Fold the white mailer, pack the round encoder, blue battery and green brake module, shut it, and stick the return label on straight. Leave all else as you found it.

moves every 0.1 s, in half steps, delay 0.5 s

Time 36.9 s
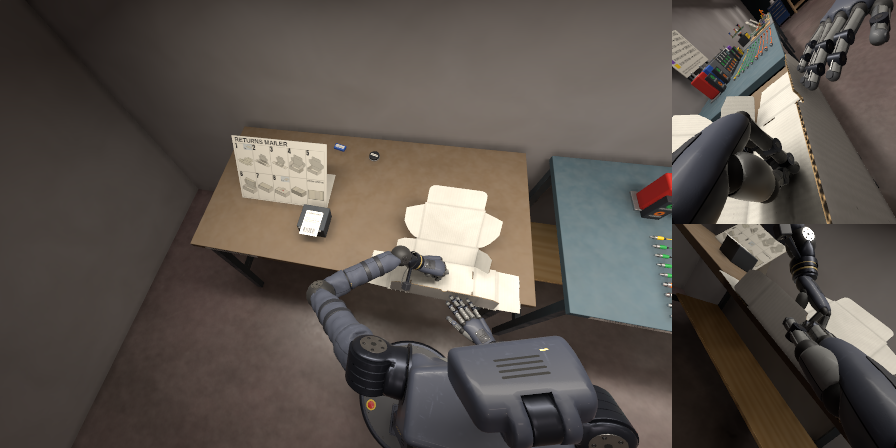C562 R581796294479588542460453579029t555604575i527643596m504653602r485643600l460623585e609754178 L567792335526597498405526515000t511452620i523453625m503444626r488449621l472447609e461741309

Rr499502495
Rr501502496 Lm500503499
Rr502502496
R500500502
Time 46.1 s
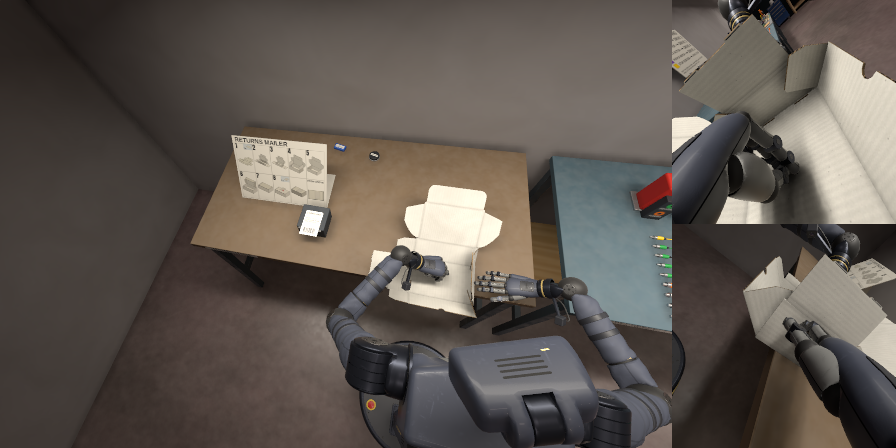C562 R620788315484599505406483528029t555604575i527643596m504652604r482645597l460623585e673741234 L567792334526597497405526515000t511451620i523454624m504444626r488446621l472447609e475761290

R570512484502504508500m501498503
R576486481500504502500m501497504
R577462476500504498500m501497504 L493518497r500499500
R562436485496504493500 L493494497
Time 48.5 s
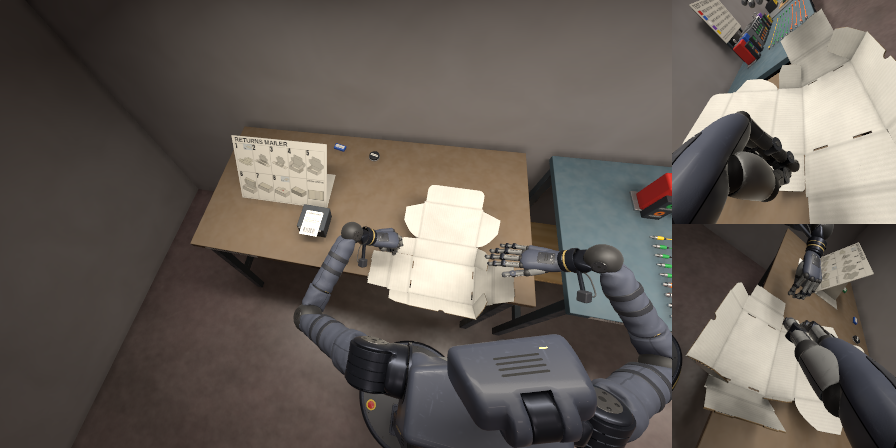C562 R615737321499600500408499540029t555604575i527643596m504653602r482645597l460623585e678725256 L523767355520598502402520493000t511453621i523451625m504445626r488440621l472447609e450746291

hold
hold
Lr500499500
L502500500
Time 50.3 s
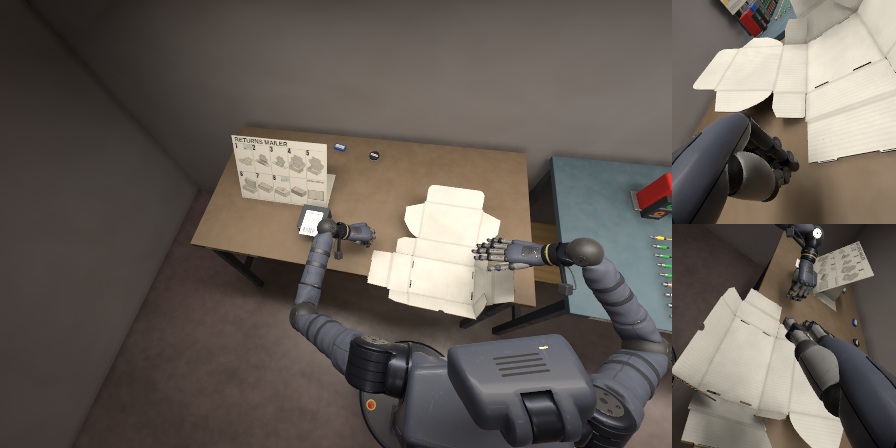C562 R608736324500600500409500540029t555604575i527643596m504653602r482645597l460623585e675726263 L501781368517598503403517486000t512453621i523450626m504445626r488436621l472447609e448744292

Lt493489491i498497497m500493492r500491492l502484487
Lt496497499i499499498r500494493l502492492
Rt503498501i499499503 Lt498499501l502495495
Rt519481511i498491510m500494506r500498502l500500501 Lt500499499i500500499r500500499
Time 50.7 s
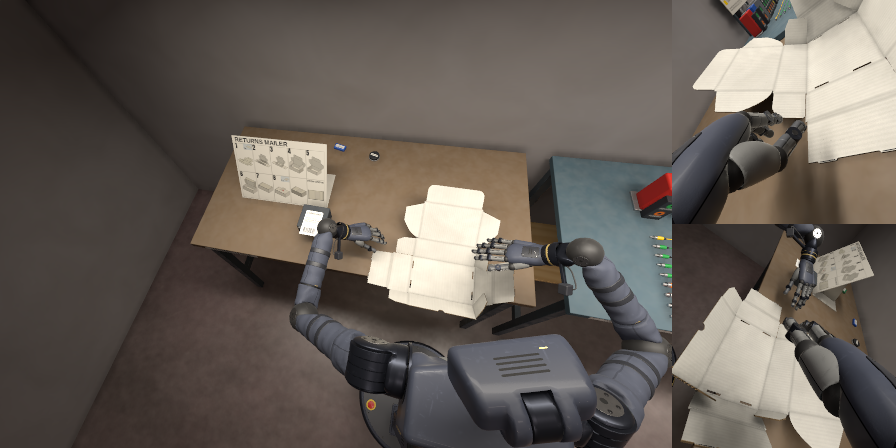C562 R608736324500600500409500540029t555604575i527643596m504653602r482645597l460623585e675726263 L501781368517598503403517486033t560418595i529371611m503370622r484381617l460414609e448744292

Rt522453530i496482518m500483515r502490510l502497504 Lt500500501i500501500r500501500
Rt500425543i495468523m499467520r503481516l506491510 Lt500500501i499501500r500501500
Rt457410540i496475516m499466516r504475517l509485514 Lt501500501i500496495r499496495
Rt442429521i498480510m500475509r503474514l509485513
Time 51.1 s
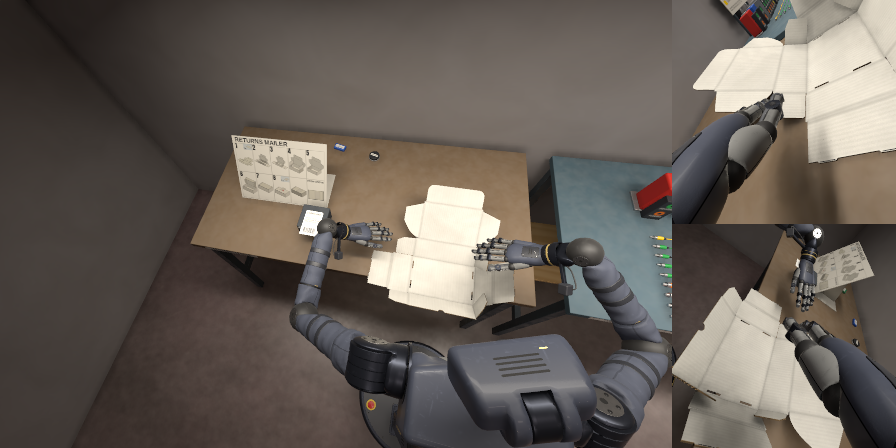C562 R608736324500600500409500540029t555604575i527643596m504653602r482645597l460623585e675726263 L501781368517598503403517486029t554396573i527358599m504347603r483356599l459380588e448744292

Rt459461505m500485503r502481509l506490507 Lt501500500
Rt483481497i500498501 Lr500496495
Rt492492498l501499501 Lt501501500
R478508500500502500500t493508500i500493500m500490500r500490500l501496502 Lt501501500i500501500
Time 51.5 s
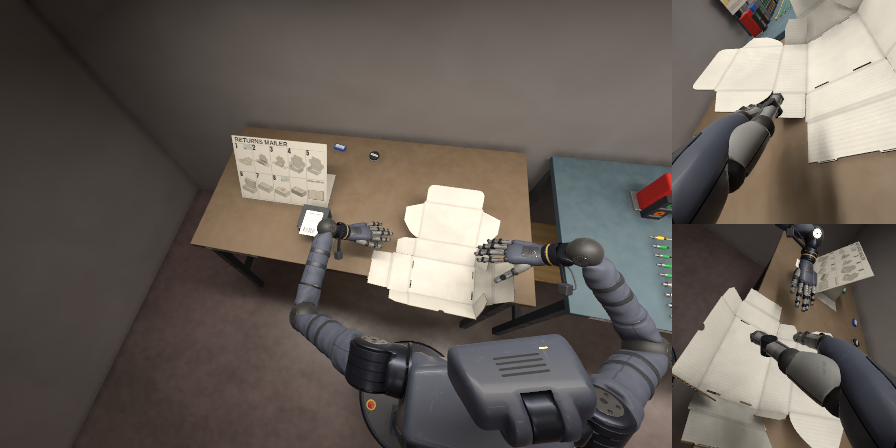C562 R608736324500600500408500540054t576561603i523625614m504635617r484635607l462620589e675726263 L501781368517598503403517486027t554396574i527362603m504347602r483361604l460377585e448744292

R436522507498504498500t495510501i500488501m500487500r500488500l501490505 Lt499500500i500497496
R411536512497506496500t498513500i500487500r500489500l501492504
R409542512499506496500t499511500i500489500m500488500r500489500l500494503 Lt499500500
R422548509499506496500t500511500i500489500m500488500r500489500l500490502
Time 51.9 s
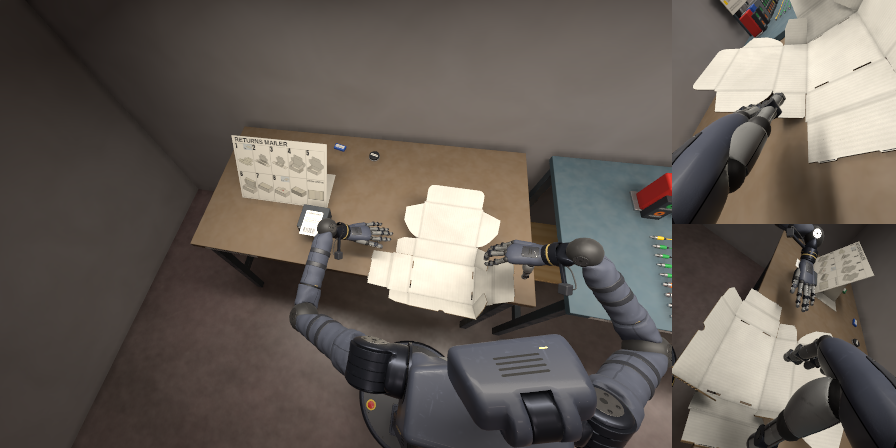C562 R608736324500600500408500540096t522492624i521603625m504608625r487608621l471602603e675726263 L501781368517598503403517486028t556396574i526359601m504347602r482358602l460377585e448744292

R442552506499508496500t500513500i500488500m500488500r500489500l500489502
R464558501500506498500t500510500i500491500m500488500r500489500l500488500 Li500501500
R482564502500504498500t500509499i500497499m500498499r500493500l500495500 Lt500499500i501497496
R490576502t500499500i500498500m500497500r500498500l500499500
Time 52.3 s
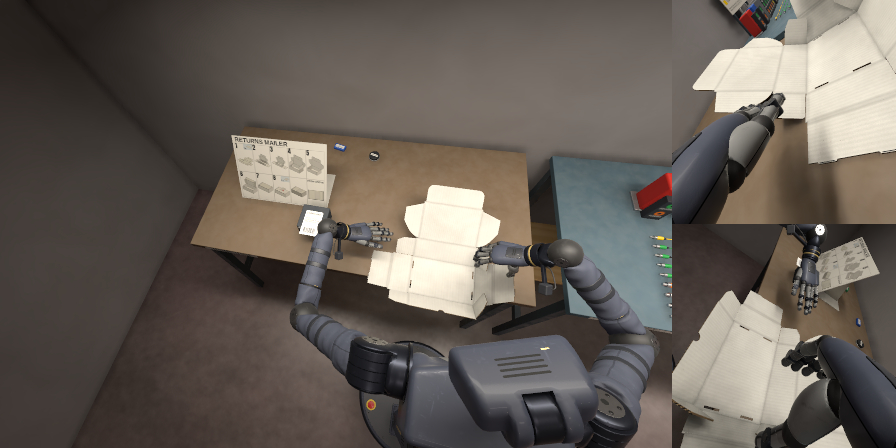C562 R597741326501600499410502543079t515500625i521592626m504595625r487596622l472595607e669729270 L501781368517599503403517486028t555396574i526360601m504347602r483358601l460377585e448744292

R496588501t500504500i500496500m500497500r500498500l500499500
R498594498t501516497i500489499m500492499
R500594500t500503500i500498500m500499500 Lt501501500i500497496
R500586500t500496500i500503500m500501500 L498516509502500498500i500501500
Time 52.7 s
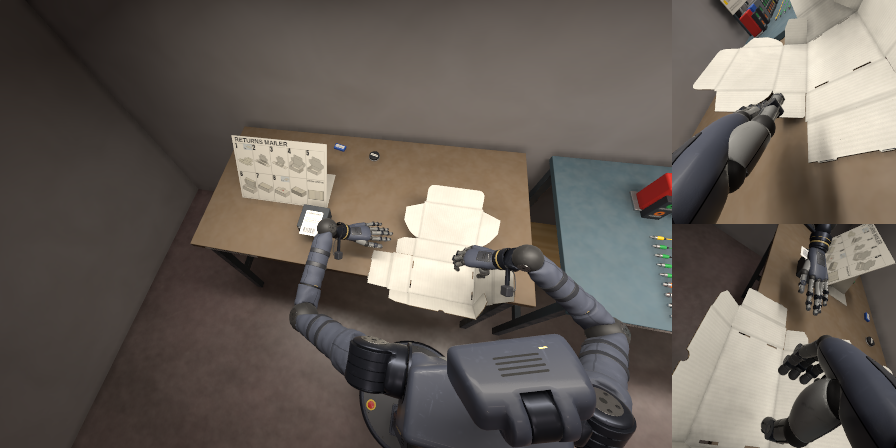C562 R584752327504600497412505547050t515514625i521578626m504581626r487582622l472582609e661735275 L501781368517599503403517486028t555396574i526360601m504347602r483358601l460377585e448744292

R500570498 L491548528501500494500t500500501i500497496
R498556498i500503500 L495568536500502490500
R498544502 L509570533502506487500
R500536500 L527564525503508485500
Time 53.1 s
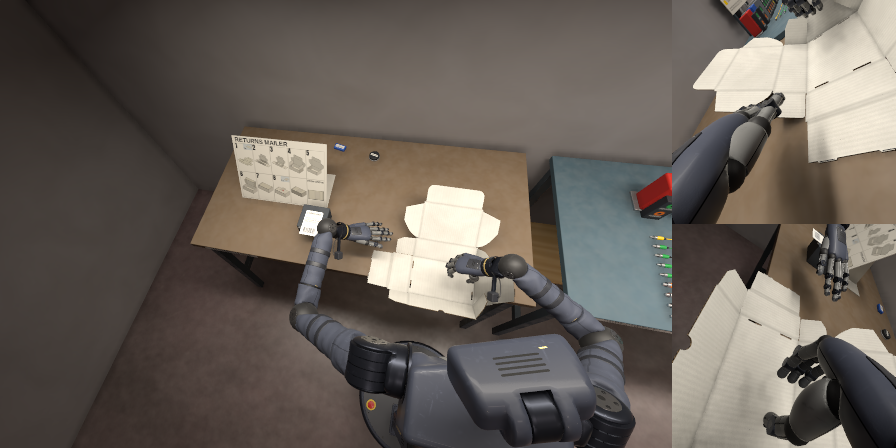C562 R582771327505600497412506548038t515521624i521573625m504576625r487578622l472579609e659743269 L501781368517598503403517486028t555396574i527359600m504347602r483358601l460377585e448744292

R502526500 L544556518503510485500i500501500
R505526497 L556540507502508489500i500497496
Ri500503501 L567516499501504496500
L552494485500508500500
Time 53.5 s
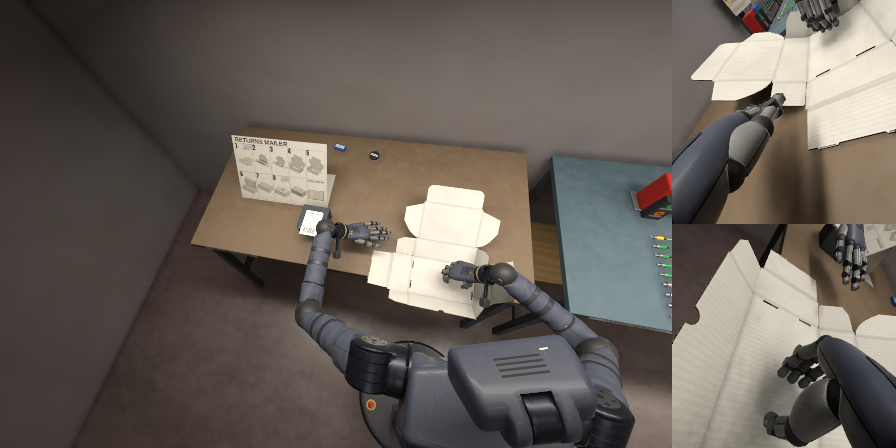C562 R582787327505600497412506548043t515518624i521576625m504577625r487578622l472578609e657747264 L500790373522598503403522486028t556396575i526360601m504347602r483358601l460377585e453747295

Ri500505502m500503502 L520478469500518502500
L504468460500524500500
Ri501506502m500504502 L510462459500524500500i502497495
L525464462498516500500i502496494
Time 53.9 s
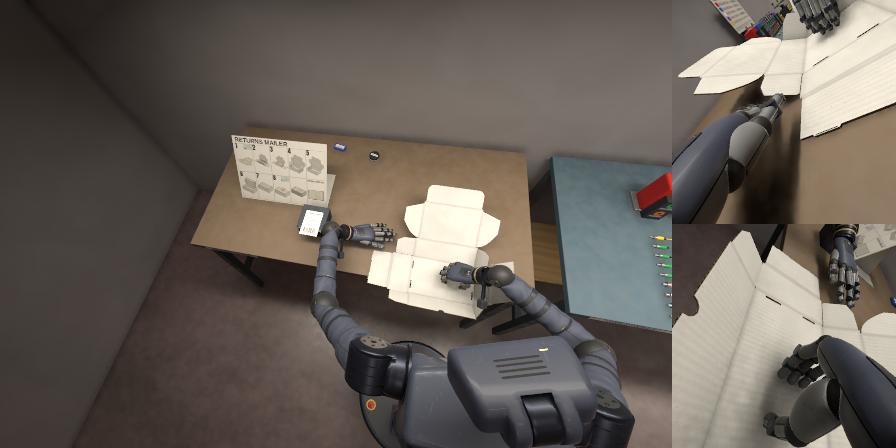C562 R581791328503600499412503548041t515518624i521573624m504575624r487577622l472578609e656749262 L509801376532595502406533493028t555396575i526361602m504347602r483358601l460377585e465750301

Ri501507502 L540468467
Ri500508502m500505502 L551478471500492498500i502496493
L555492471500478498500i501500499
Ri500509501 L522494477500476498500m501498497
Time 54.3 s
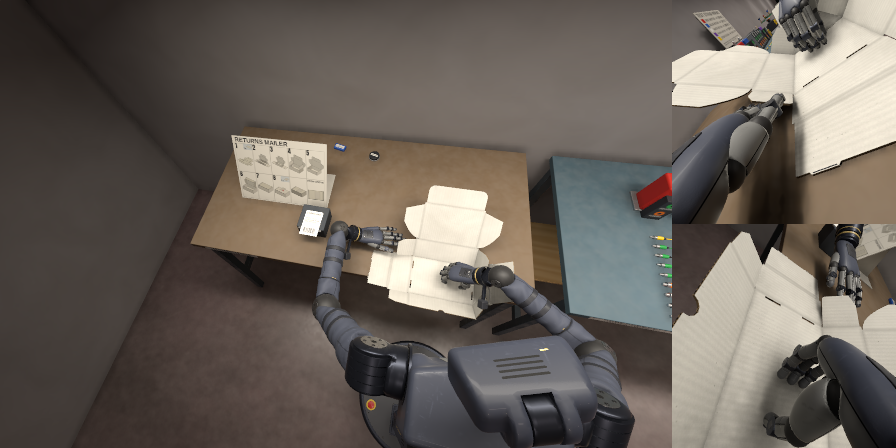C562 R581791328502600499412502548041t515518624i521573625m504575625r487577622l472578609e657749262 L516797370532595499405532504028t555396575i525359601m504347602r483358601l460377585e464751300

Ri500509501m500505501 L462486495500484500500i500501500m501498497
Ri500509501 L418484506500490500500i500496495m501498498
R502526498 L403494503500490498500m501499499
Ri500509501m499504501 L404502489498490500500m500500501
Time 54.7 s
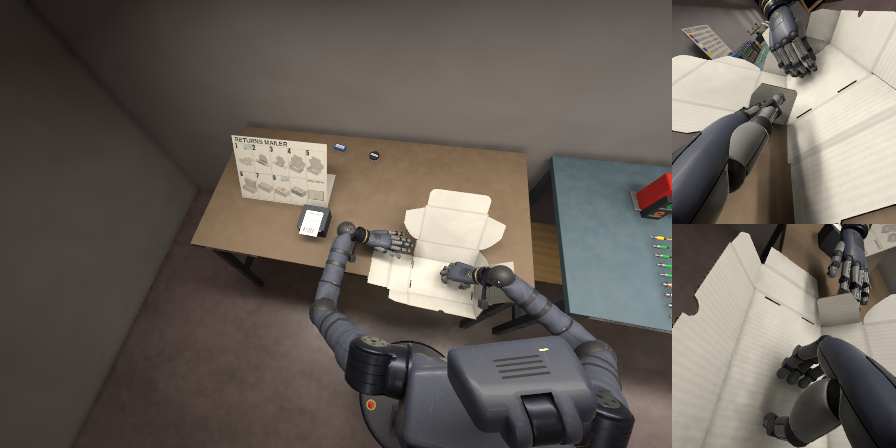C562 R581791328502600499412502548042t515518624i521574625m504575625r487577622l472578609e657749262 L524791362532595498406532508028t555396575i527358599m503349604r483358601l460377585e462753295

L407504474498490500500m500501501r500501500
Ri500510501 L427506460500488500500i500501500r500497496
Ri501511501 L456508446500486500500i500497496
L478510429498484502500i500497496
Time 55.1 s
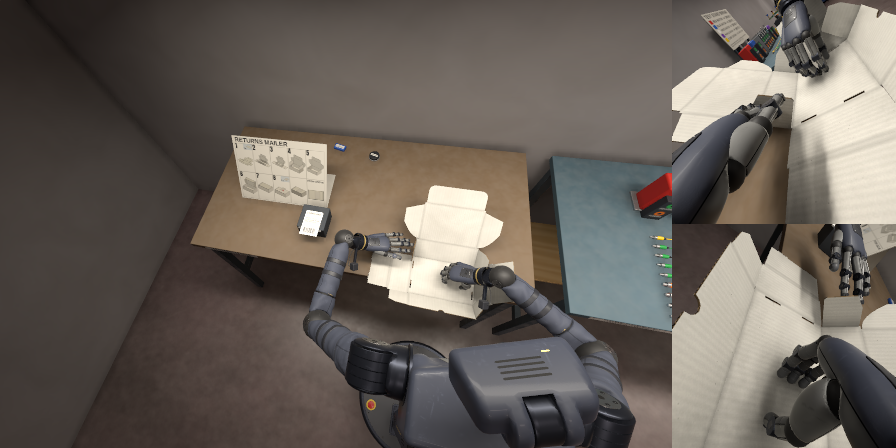C562 R582791328502600499412502548043t515518624i521575625m504576625r487577622l472578609e657749262 L519788359532595503405532495028t555396575i527361602m504346601r483358601l460377585e456753287

L483510418498482502500
Ri501512501 L484512409498482500500
Rm500504501 L485514405498482500500r499497496
Ri501512501 L489516404498482502500
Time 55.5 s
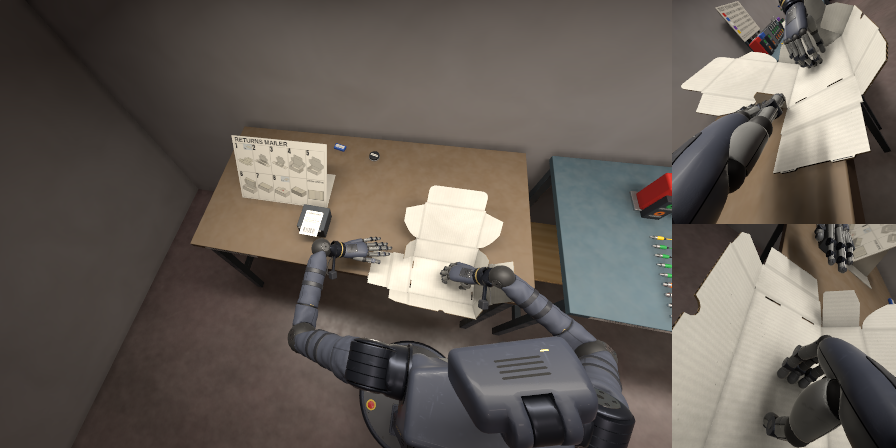C562 R581791328502600499412502548043t515518624i521574625m504576625r487577622l472578609e657749262 L499788353532594505406533487028t555396575i527360601m505347602r483360603l460377585e445750275

L491516406498482500500
Ri501513501 L496520411498482500500
L504524418498480500500
L517530421498480500500
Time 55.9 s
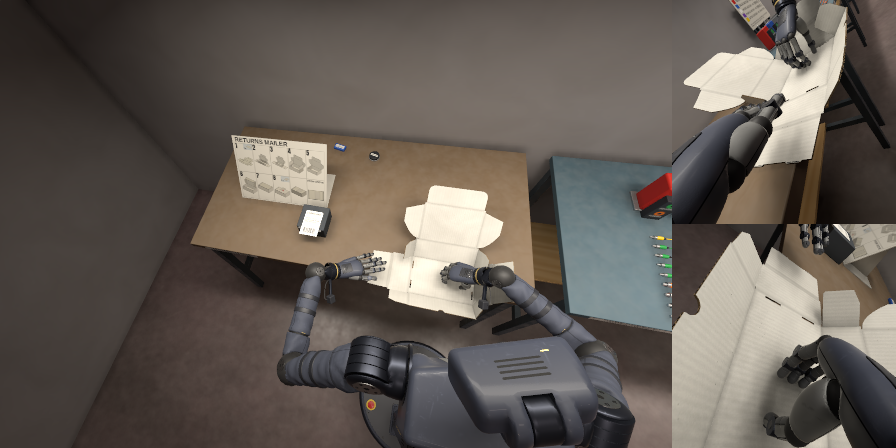C562 R581791328502600499412502548043t515518624i521575625m504577625r487577622l472578609e657749262 L494790335531595509409532474028t555396575i526360601m505346602r483358601l460377585e439748252

Ri501513501 L529536421500480500500
L529530439500484500500
Ri501514501 L515514474498492500500
hold
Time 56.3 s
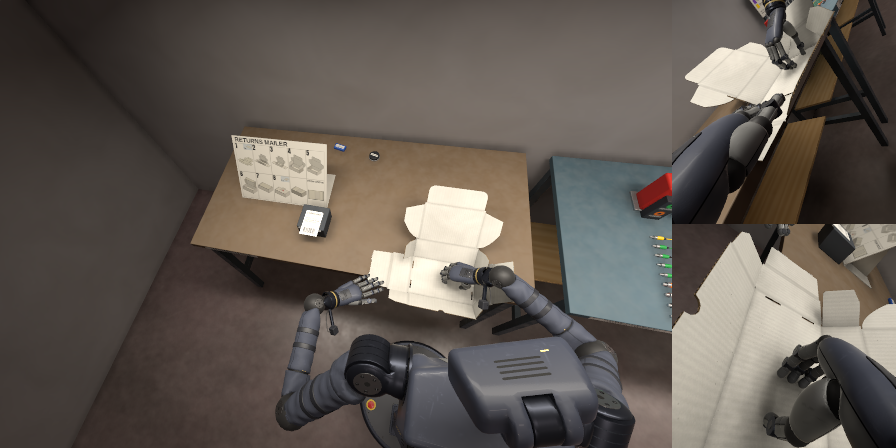C562 R582791328502600499412502548043t515518624i521575625m504577625r487577622l472578609e657749262 L492793314528595513413531461028t555396575i526360601m505346602r482358601l460377585e443743225

Rm500502502
hold
Rm499502502
hold
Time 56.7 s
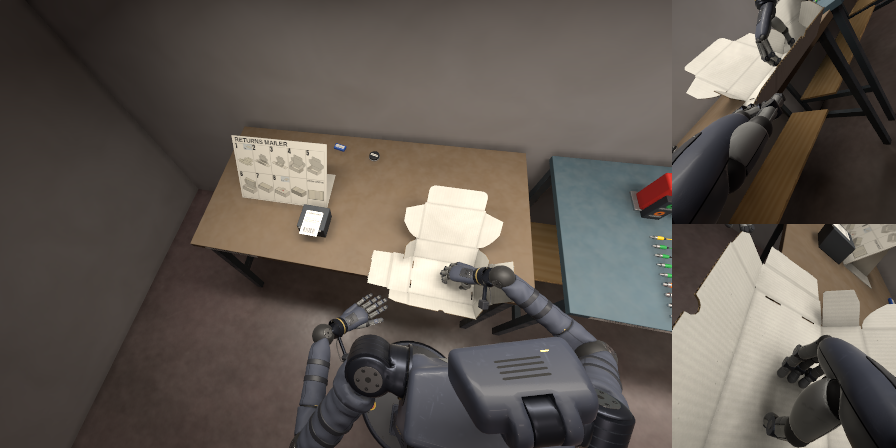C562 R582791328502600499412502548044t515518624i521576625m504578625r487577622l472578609e657749262 L497799297526595518420531449028t555396575i526360601m505346602r482358601l460377585e456739205

Rm499502501 L499504506
Ri500514500
hold
Rm500502501
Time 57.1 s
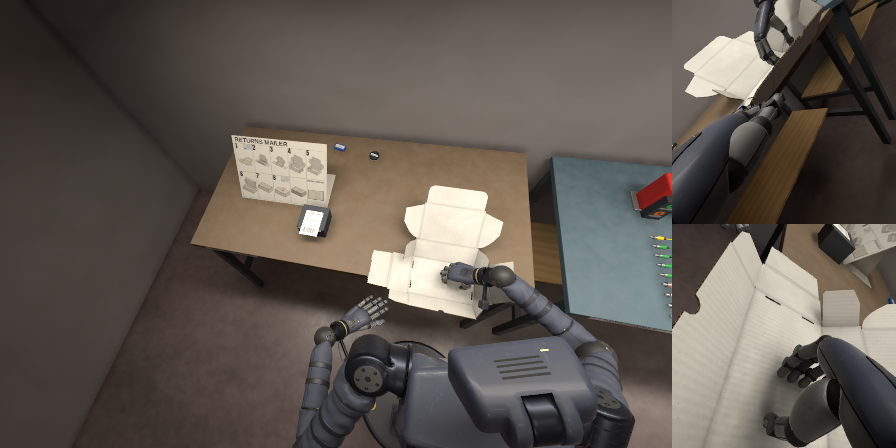C562 R582791328502600499412502548044t515518624i521575625m504577625r487577622l472578609e657749262 L498800296526595517420531448028t555396575i526360601m505346602r482358601l460377585e456738204

Ri501515501
L505502505
L530512508
Rm500501501 L552516514e524528509
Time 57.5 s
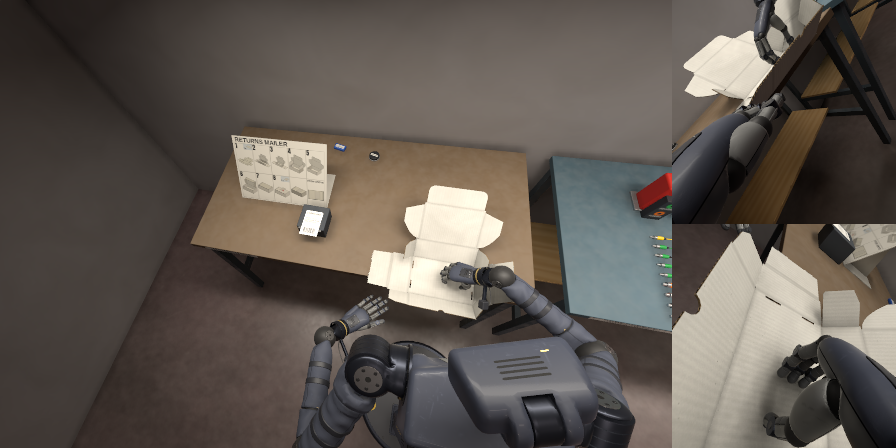C562 R581791328502600500412502548044t515518624i521576625m504577625r487577622l472578609e657749262 L498800297526595517420531448028t555396575i526360601m505346602r482358601l460377585e456739204

L537498531500506500500e506530527
Rm500500501 L512474549500512500500
L500468559500522500500
L500472561500530500500
L505478556500534498500m499499499
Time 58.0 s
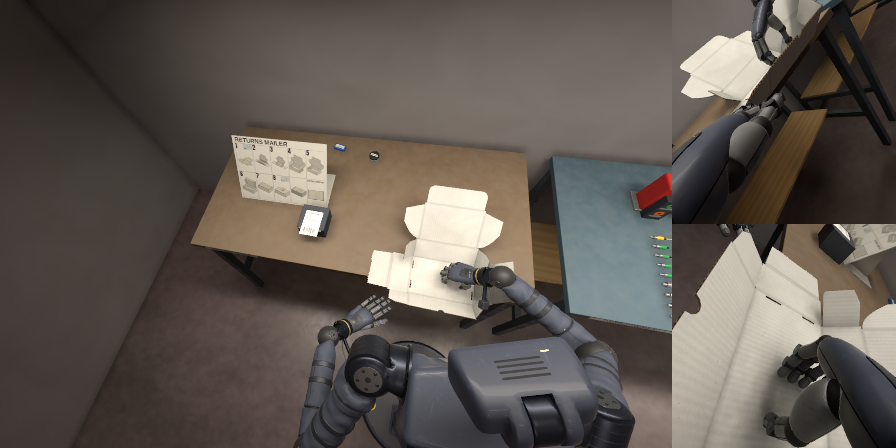C562 R582791328502600500412502548044t515518624i521576625m504577625r487577622l472578609e657749262 L502802297526595517420531448028t555396575i526360601m505346602r482358601l460377585e457740205

L508482549500534498500
Ri500516501 L511484545500534500500
L512488540500536500500m499497497
L514490538500536500500
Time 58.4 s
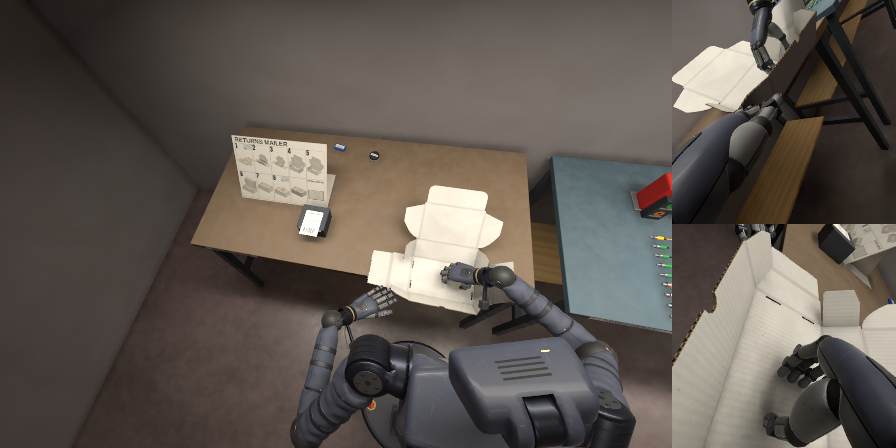C562 R582791328502600500412502548044t515518624i521576625m504577625r487577622l472578609e657749262 L506797307527595514414531459028t555396575i526360601m505348603r482358602l460377585e453746216

Rm499500502 L517490533498534500500m500497497
L522492530498534500500m500497497
Rm500499501 L530496527500536498500m501497496
Ri501516500m500500501 L539500523500536498500
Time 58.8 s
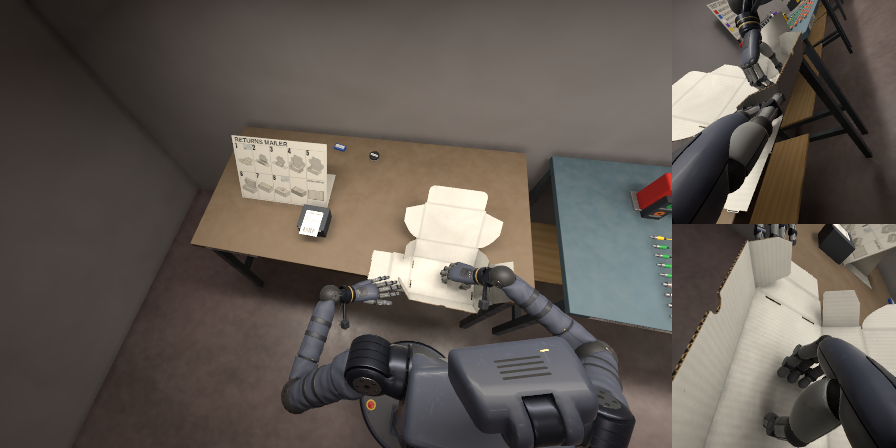C562 R582791328502600500412502548044t515518624i521576625m504577625r487577622l472578609e657749262 L508792317530595506406531483027t555396575i526360601m504348604r482358602l460377585e444749237

L535502520500532500500m501499498
L483506516500512500500m500498497
L427514511498492500500m500498497
L404522491498478498500m500497496
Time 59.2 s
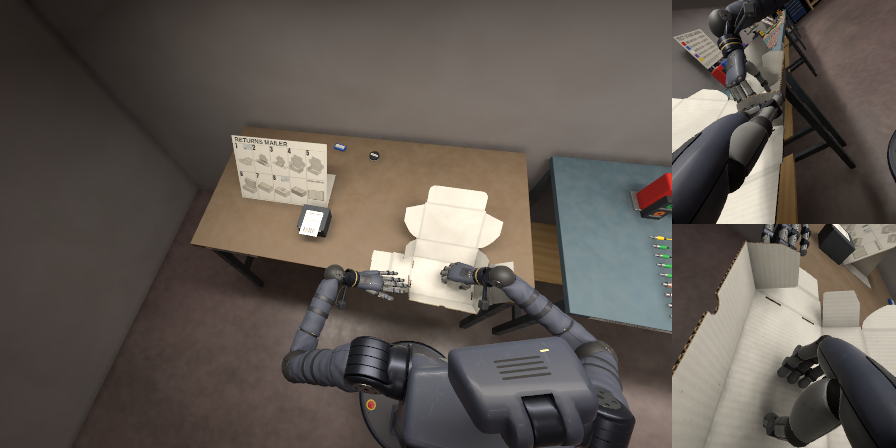C562 R581790328502600500412502548044t515518624i521576626m504576626r487577622l472578609e657749262 L512790323530595498405530509029t555396575i526360601m504346602r482358602l460377585e443751257

L409528473499472496500m500497497
Ri500514500 L433534460503470495500m500498497
Rm500501500 L458536453505468497500m500498497
L477534456510468498500m500501501
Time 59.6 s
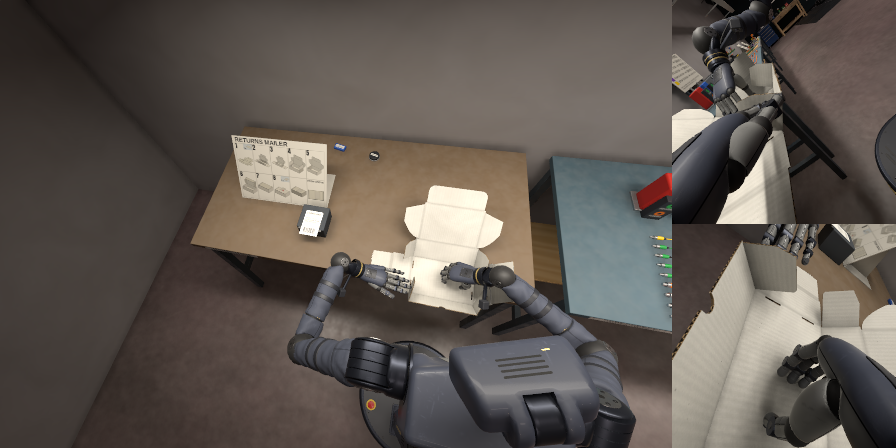C562 R582791328502600500412502548044t515518624i521577626m504577626r487577622l472578609e657749262 L512791326530595493408531524028t555396575i526360601m504347603r482358601l460377585e445752269

Ri500513500 L488534462514468499500
Ri500512500 L498534470515468501500
L502530477513470502500
Ri500511500 L502518489508482500500
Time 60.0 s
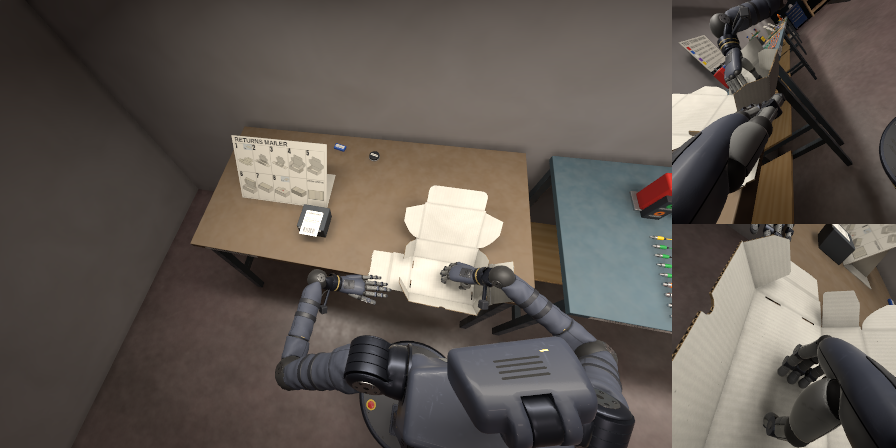C562 R581791328502600500412502548044t515518624i521578626m504576626r487577622l472578609e657749262 L495797319534594501406534504029t555396575i526360601m504346601r482358601l460377585e439747252

Ri500510501m500500501
hold
Ri500509501
Rm501500500 L501508504500500500500
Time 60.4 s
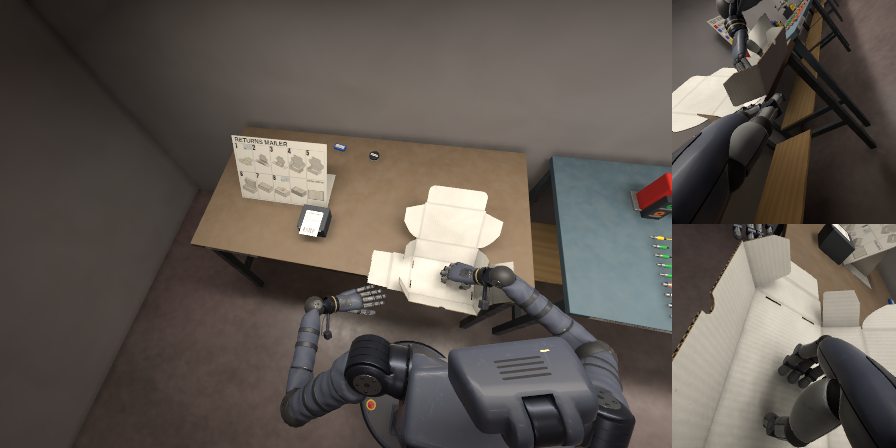C562 R581791328502600499412502548045t515518624i521579625m504577625r487577622l472578609e657749262 L493804311532593518408535484028t555396575i526360601m504346602r482358601l460377585e445747230

Ri501509501 L507534507511500504500
L513558516522498506500
L519548533517498505500
L522524549511500504500
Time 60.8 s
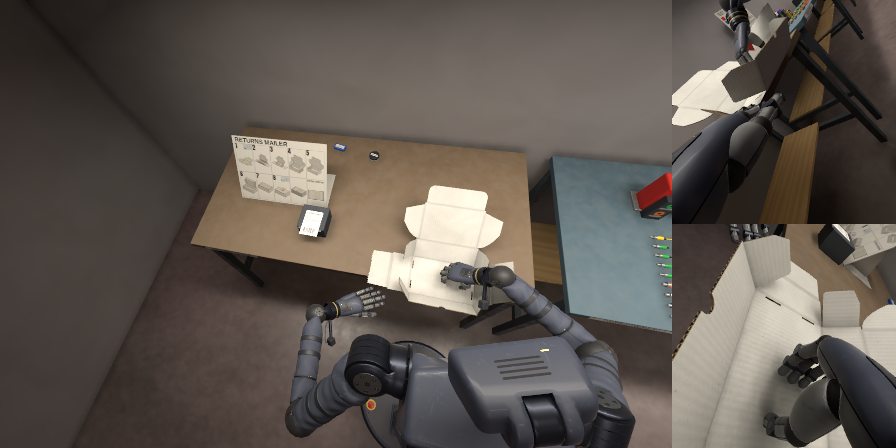C562 R581791328502600500412502548044t515518624i521578625m504576625r487577622l472578609e657749262 L493805310531592523409536481028t555396575i526360601m504346602r482358601l460377585e449747224

Ri500508501m499500500 L518504549
L514490540
Ri500508501 L507470525l499500501
Ri500507501 L502454512
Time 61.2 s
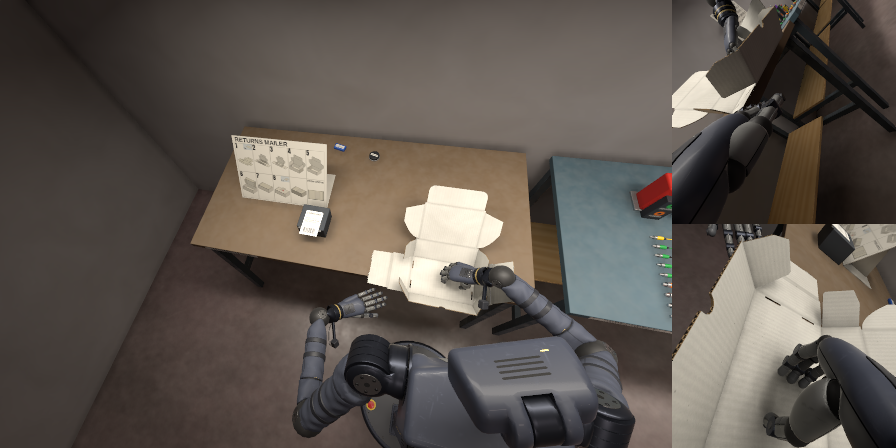C562 R581791328502600499412502548044t515518624i521578625m505576625r487577622l472578609e657749262 L495813313528590532408535483028t555396575i526360601m504346602r482358601l460377585e453751223

L502454508500504500500l499500500
L501462514500510500500l500499499
L501474536498522500500m499499498l500499498
L502482559496530501500m498499498
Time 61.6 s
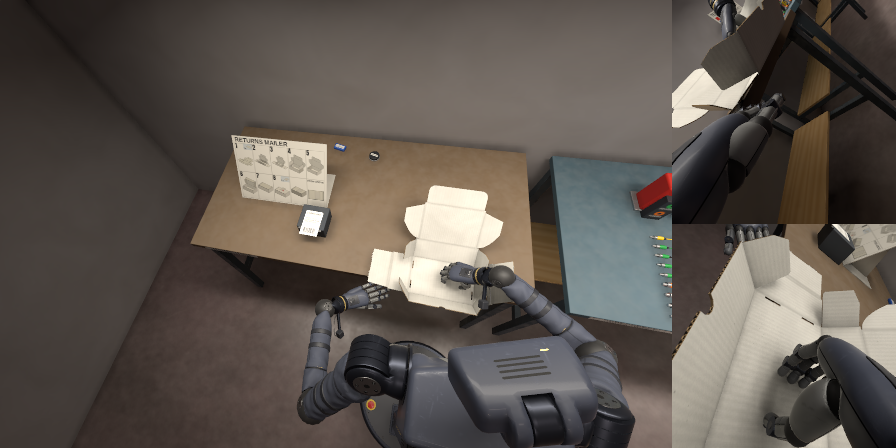C562 R581791328502600499412502548044t515518624i521577625m504576625r487577622l472578609e657749262 L498813322527590535407534485028t555396575i526360601m504346602r482358601l461377585e455755230

Ri501506501 L506492572492532500500m497498497
L512498571485532499500
L514500569482530500500m498497496l500498498
L515496562478526500500m498497497
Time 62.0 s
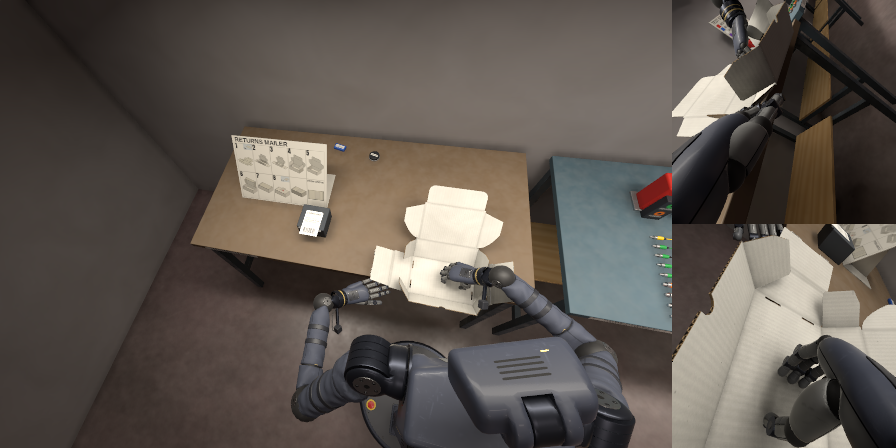C562 R581791328502600499412502548044t515518624i521578625m504576625r487577622l472578609e657749262 L499804324529590533406534490028t555396575i526360601m507348604r482358601l460378586e451753232

Ri501506501 L518486539474520501500m498497497
L523474514472514504500l499498498
Ri500506501 L530464498480508504500
L537460493493502505500
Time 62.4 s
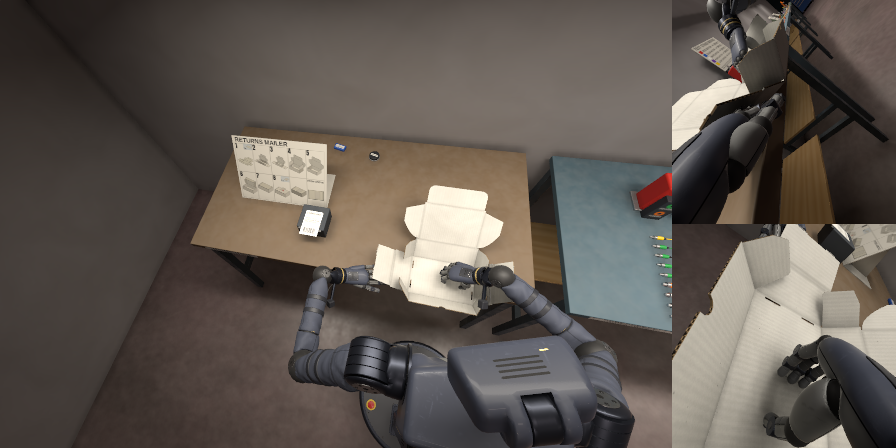C562 R581791328502600499412502548044t515518624i521577625m504576625r487577622l472578609e657749262 L501802338535592518407534511028t555396575i526359601m505348603r482358601l460379587e447754257

L543462491500500508500m499497496
L547466491500498512500
L549470490504498518500m500496496
L553476489504500520500m499496496
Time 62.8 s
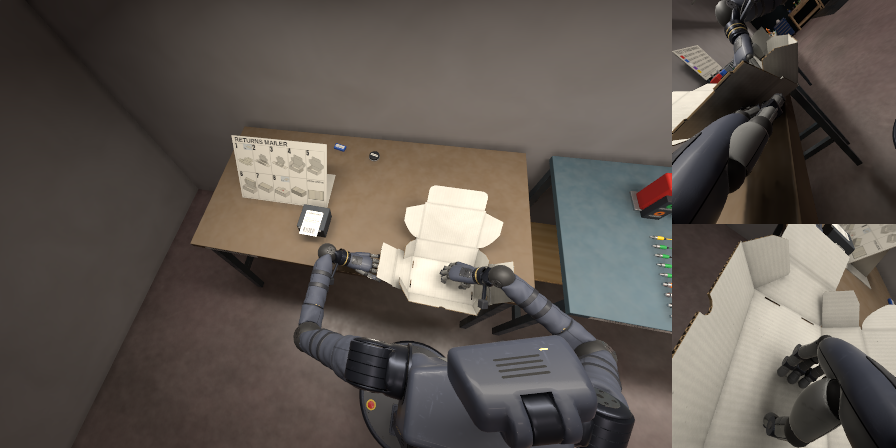C562 R581791328502600499412502548044t515518624i521577625m504576625r487577622l472578609e657749262 L505798344535594496408535518028t555396575i526359601m504348603r482358601l460377585e450753278

L557488489502500522500m500496496
L549496490502500522500m500497497
L502496502502500508500i500501500
L452496516498500492500i500497496m500498498
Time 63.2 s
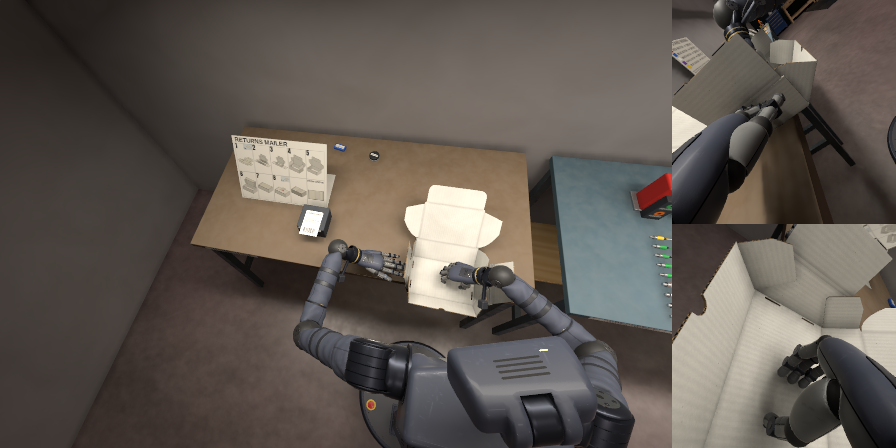C562 R581791328502600499412502548044t515518624i521577625m504576625r487577622l472578609e657749262 L514790341527596495405527518028t555396575i526359601m504348603r482358601l460377585e450752279

L425518523496500482500m500498497e482494479
Ri500505501 L423538522496500480500m500499498r500501500
L423530522497500486500m501501500r500497496
L419504522499498494500
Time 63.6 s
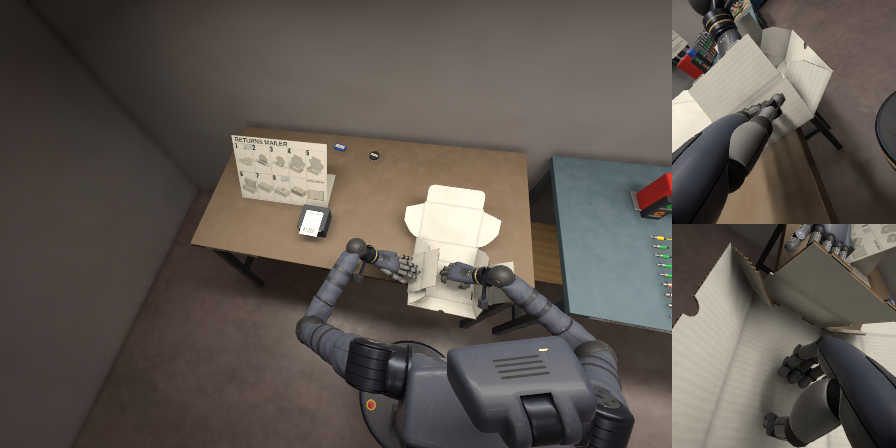C562 R581791328502600499412502548044t515518624i521576625m504576625r487577622l472578609e657749262 L523787339512599498402512519028t555396575i526359601m503347603r482358601l460377585e452752283

Ri501505501 L420480518500494500500m501500500
L425464513499490504500i500501500m500501500
L440446498500484510500i501497496
L456434482499478516500m500501500
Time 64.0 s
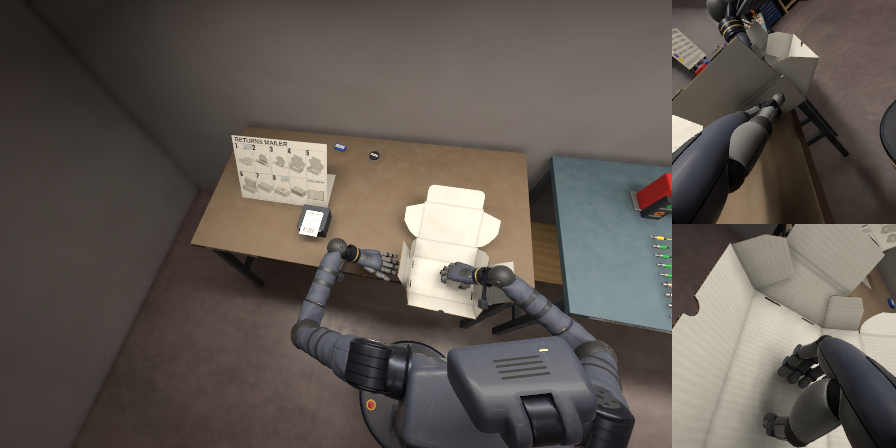C562 R581791328502600499412502548044t515518624i521577625m504576625r487577622l472578609e657749262 L508791342524597496405525518028t555396575i526359601m504347603r483360603l460377585e448751280

Ri500505501m501501500 L471428469500474518500m500495494
L484428460500474518500
L495430454497474517500
L504434450497472515500i500501500
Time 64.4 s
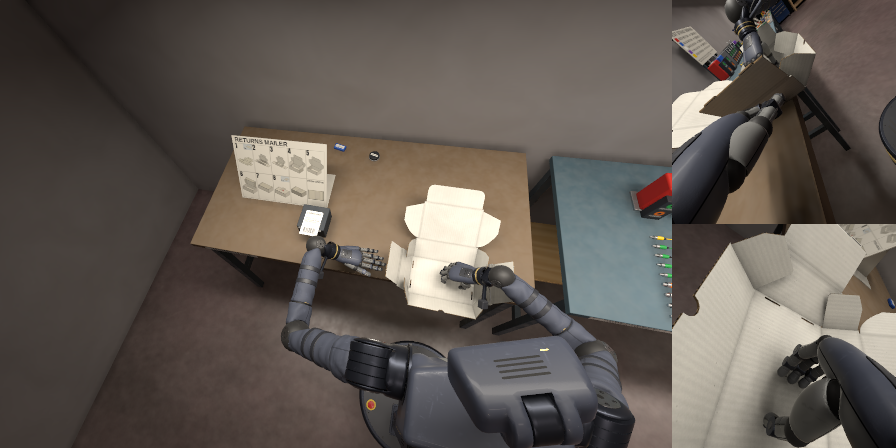C562 R581791328502600499412502548044t515518624i521577625m504576625r487577622l472578609e657749262 L490785345524597498404524512025t555396575i526361602m505351607r483358601l460377585e442746278

Rm499500500 L516438446496472513500i500497496
L522444447496474513500
L516468468498484509500
L507492493
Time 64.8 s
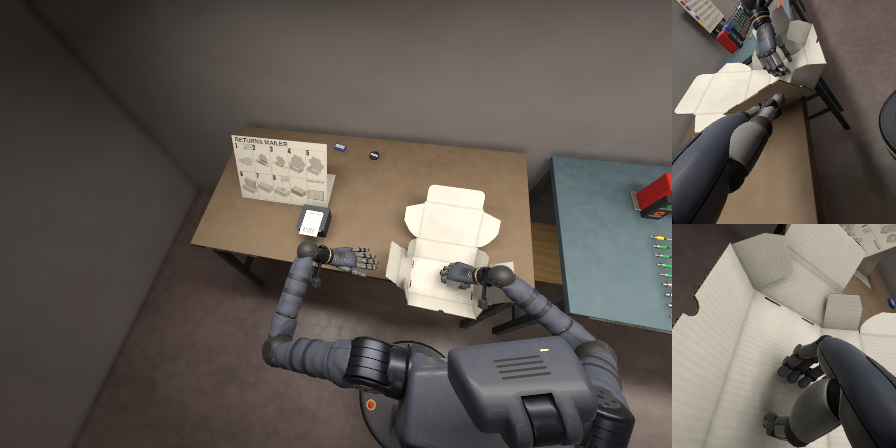C562 R581791328502600499412502548044t515518624i521577625m505577625r487577622l472578609e657749262 L484769337511599501401511493027t555396575i527359600m504350607r483358601l460377585e431736267

Ri500504501 L501502504i500501500
Li500497496
Ri500504501 Lm500495495r500496496
Lt510507503i500500499m500496495
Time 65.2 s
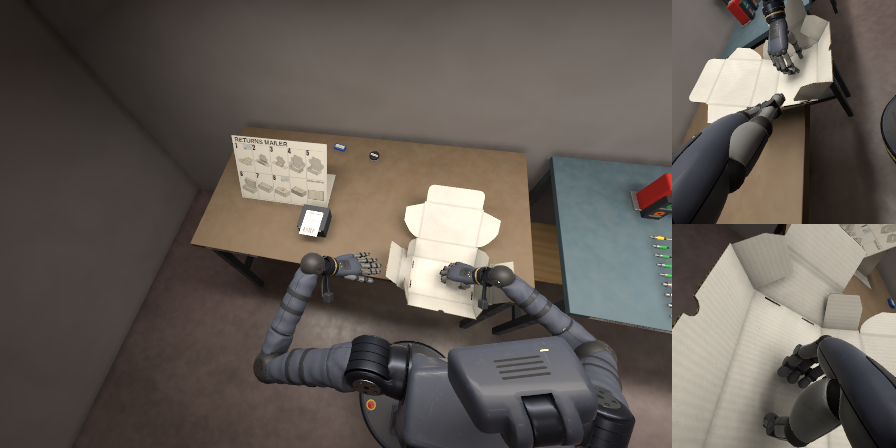C562 R581791328502600499412502548044t515518624i521577625m504577625r487577622l472578609e657749262 L487755325500600501404501473027t555396575i526359601m505350606r483358601l460377585e427732257

Lt523532519i498513511m500509507r501502502l501500500
Lt515561537i496526519m499525518r503517514l504505506
Lt482585545i496526517m499535519r504525519l507510511
Ri501504501 Lt441585531m500530512r503526516l510515514
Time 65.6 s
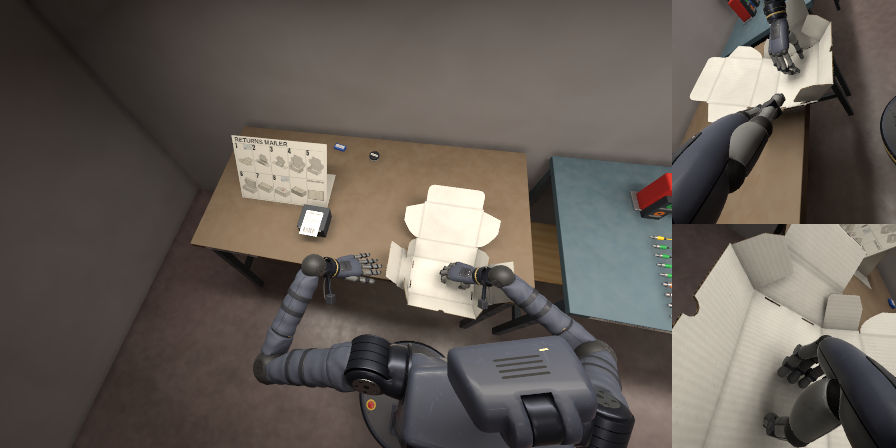C562 R581791328502600499412502548044t515518624i521576625m504577625r487577622l472578609e657749262 L487755325500600501404500472026t555396575i526360602m504350606r483358601l460377585e427732256

Lt448554514i499508503m500519506r502520509l507510508
Lt466528500m500512502r501514505l504505504
Lt489512497l501502502
Lt494507498l501503502
